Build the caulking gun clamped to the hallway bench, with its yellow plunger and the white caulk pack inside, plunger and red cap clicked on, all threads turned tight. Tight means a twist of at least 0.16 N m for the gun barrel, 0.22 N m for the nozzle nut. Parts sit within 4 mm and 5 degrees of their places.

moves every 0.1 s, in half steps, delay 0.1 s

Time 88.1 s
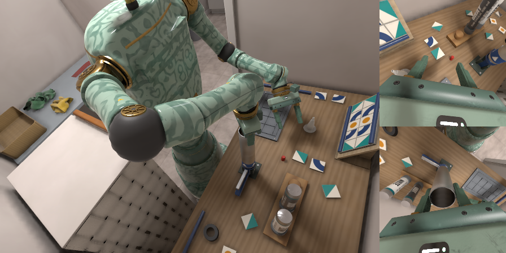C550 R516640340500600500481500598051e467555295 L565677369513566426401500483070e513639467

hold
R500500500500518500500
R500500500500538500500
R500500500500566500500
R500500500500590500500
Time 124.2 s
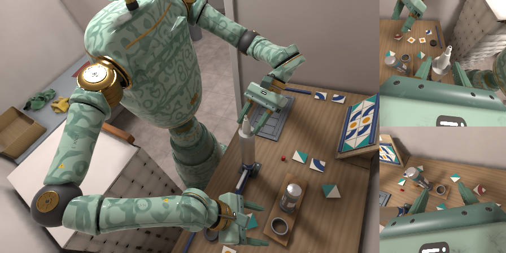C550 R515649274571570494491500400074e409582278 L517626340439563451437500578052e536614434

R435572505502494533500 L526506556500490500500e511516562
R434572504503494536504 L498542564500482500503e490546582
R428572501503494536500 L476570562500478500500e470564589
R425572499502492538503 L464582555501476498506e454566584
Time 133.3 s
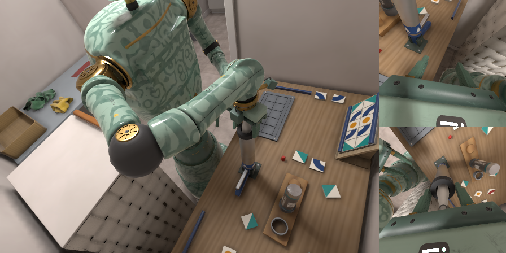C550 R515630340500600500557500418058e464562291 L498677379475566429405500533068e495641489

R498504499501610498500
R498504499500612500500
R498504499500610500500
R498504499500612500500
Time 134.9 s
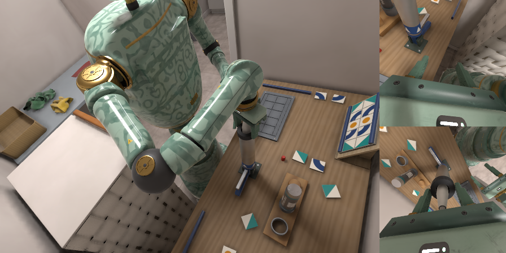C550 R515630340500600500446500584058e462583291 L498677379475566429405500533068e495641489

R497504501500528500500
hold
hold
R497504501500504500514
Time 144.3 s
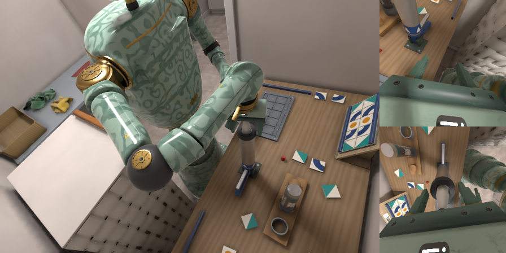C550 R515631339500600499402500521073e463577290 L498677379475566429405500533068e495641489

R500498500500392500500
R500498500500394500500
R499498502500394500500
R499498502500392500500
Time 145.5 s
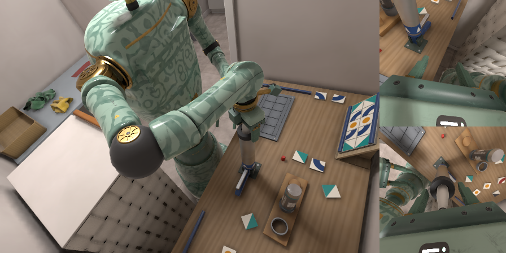C550 R515631340500600499553499415073e464562291 L498677379475566429405500533068e495641489

R500498500502392501500
R498498499501394503500
R500498500500394500500
R500500500500392500500
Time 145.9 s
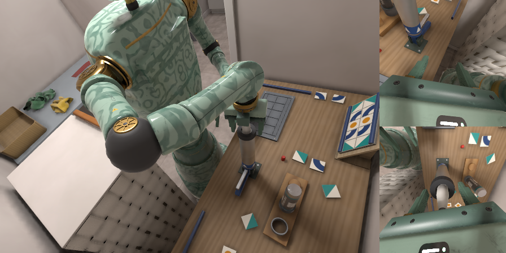C550 R515631339500600500597500478073e464558292 L498677379475566429405500533068e495641489

R500498500500392500500
R499498502500394500500
R499498502500392500500
R500500500499394502500
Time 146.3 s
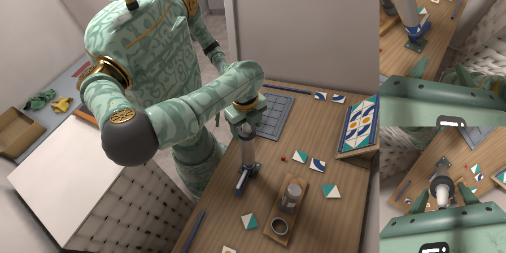C550 R515631340500600500584500554073e465554293 L498677379475566429405500533068e495641489

R500498500499394502500
R500498500500396500500
R500498500500402500500
R500498500500422500500
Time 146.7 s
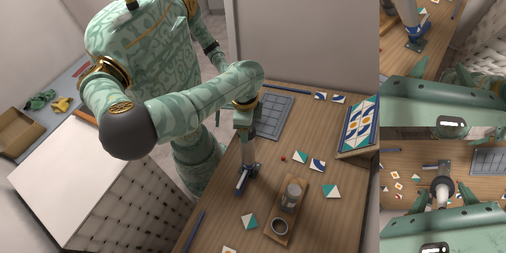C550 R516631340500600500523500597073e465552294 L498677379475566429405500533068e495641489

R499500502500448500475
hold
hold
R500498500500504500500
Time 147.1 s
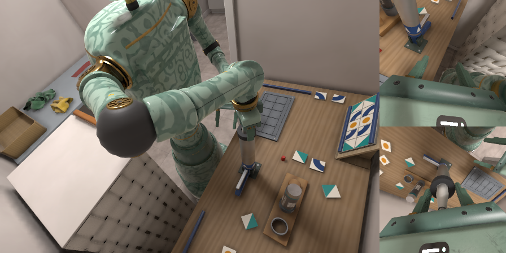C550 R515631340500600500483500598058e465550295 L498677379475566429405500533068e495641489

hold
hold
hold
hold
R498498499500516500500
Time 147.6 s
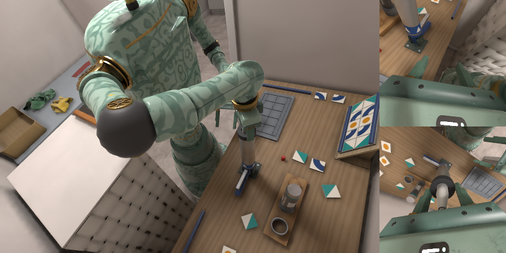C550 R516631340500600500484500599058e465550295 L498677379475566429405500533068e495641489

R498498499500536500500
R500498500500564500500
R500498500500588500500
R500498500500602500500
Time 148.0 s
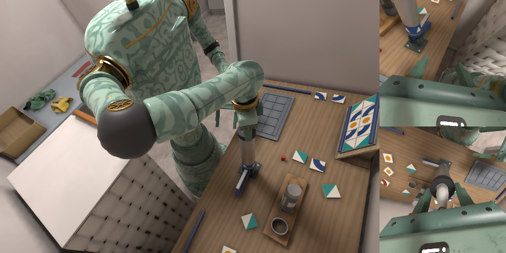C550 R516631340500600500509500600058e465551294 L498677379475566429405500533068e495641489

R500500500500604500500
R499500502500604500500
R499500502500606500500
R499500502500606500500
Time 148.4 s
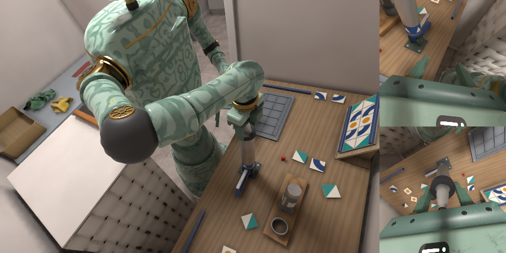C550 R515631339500600500575500566058e465554293 L498677379475566429405500533068e495641489

R499500502501608498500
R499500502501608498500
R501500503500606500500
R501500503498604499500
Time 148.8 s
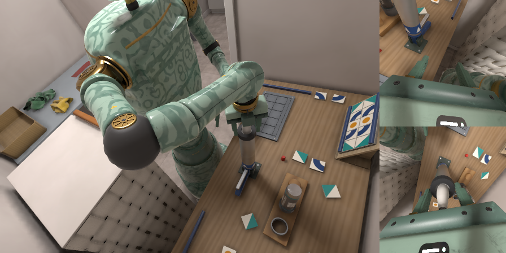C550 R515631339500600500600500494058e464557292 L498677379475566429405500533068e495641489

R502500501499608497500
R502500501499606497500
R502500501499604497500
R502500501499606497500
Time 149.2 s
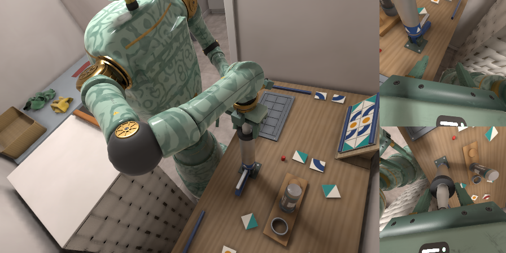C550 R515631339499600500568500426058e464561291 L498677379475566429405500533068e495641489

R502500501499606497500
R502500501498608499500
R503500499498608499500
R503500499498604499500
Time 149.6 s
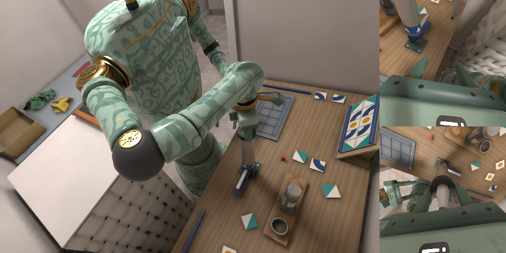C550 R515631340499600500496500400058e464565291 L498677379475566429405500533068e495641489

R503500499498606499500
R503500499498606499500
R503500499498604499500
R501500498498606499500
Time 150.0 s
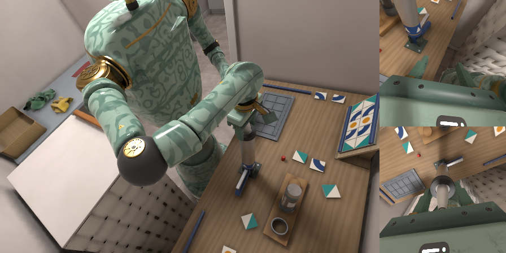C550 R515631340500600501427500431058e463570290 L498677379475566429405500533068e495641489

R501500498497608501500
R501500498497606501500
R501500498497606501500
R499500497499608502500
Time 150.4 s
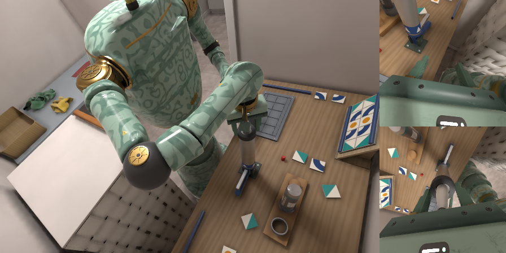C550 R515631340500600500400500501058e463576290 L498677379475566429405500533068e495641489

R499500497500606500500
R498500499500604500500
R498500499500598500500
R498500499500576500500
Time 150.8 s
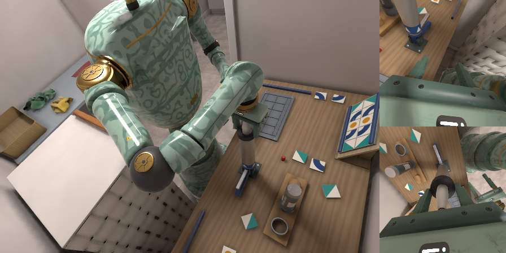C550 R516631340500600500430500571058e463581291 L499677379475566429405500533068e495641489

R498500499500550500500
R498500499500526500500
hold
hold
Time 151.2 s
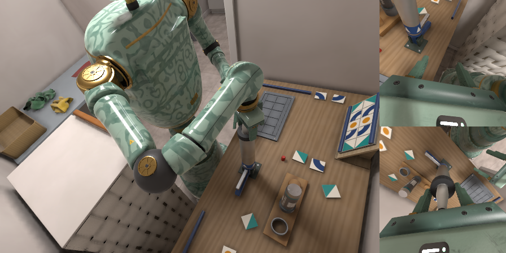C550 R516631340500600500464500593058e463584291 L498677379475566429405500533068e495641489

R497500501500502500515
hold
R498500499500486500500
R498500499500464500500
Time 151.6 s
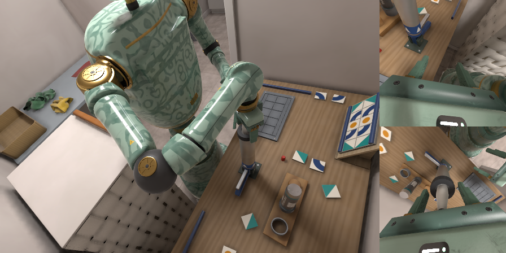C550 R516631340500600500465500594073e462585291 L498677379475566429405500533068e495641489

R500500500500434500500
R500500500500408500500
R500500500500394500500
R499498502500392500500
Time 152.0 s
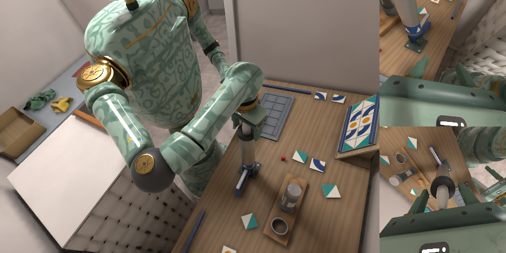C550 R516632339500600500428500570073e462581291 L498677379475566429405500533068e495641489

R499498502500390500500
R500498500500392500500
R500498500500390500500
R500498500500388500500
